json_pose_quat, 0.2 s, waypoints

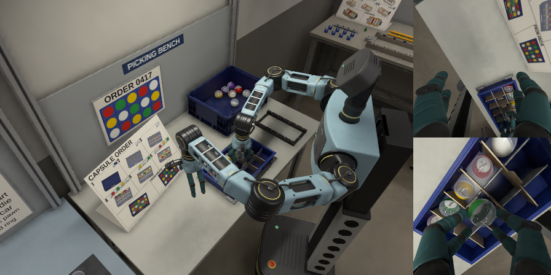R 417 -27 98, 0 0 -100, -95 -31 -1, 44, tips 19 -30 131, 19 31 131, -19 26 131, -19 -26 131. L 551 255 249, 0 0 -100, 64 -77 0, 112, tips 19 66 131, 19 -66 131, -19 -66 131, -19 66 131. Base. Camera 311 874 1160, 19 -66 -72, -96 -28 0
{"right": {"position": [0.417, -0.027, 0.098], "rotation": [0.002, -0.809, 0.588, -0.001], "gripper": 0.044, "thumb": [0.019, -0.030, 0.131], "index": [0.019, 0.031, 0.131], "middle": [-0.019, 0.026, 0.131], "ring": [-0.019, -0.026, 0.131]}, "left": {"position": [0.551, 0.255, 0.249], "rotation": [0.000, -0.941, -0.339, 0.000], "gripper": 0.112, "thumb": [0.019, 0.066, 0.131], "index": [0.019, -0.066, 0.131], "middle": [-0.019, -0.066, 0.131], "ring": [-0.019, 0.066, 0.131]}, "base": [0.000, 0.000, 0.000]}

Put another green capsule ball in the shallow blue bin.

{"right": {"position": [0.411, -0.015, 0.084], "rotation": [0.000, -0.816, 0.578, -0.002], "gripper": 0.029, "thumb": [0.019, -0.028, 0.131], "index": [0.019, 0.027, 0.131], "middle": [-0.019, 0.028, 0.131], "ring": [-0.019, -0.028, 0.131]}, "left": {"position": [0.550, 0.256, 0.249], "middle": [-0.019, -0.065, 0.131]}}
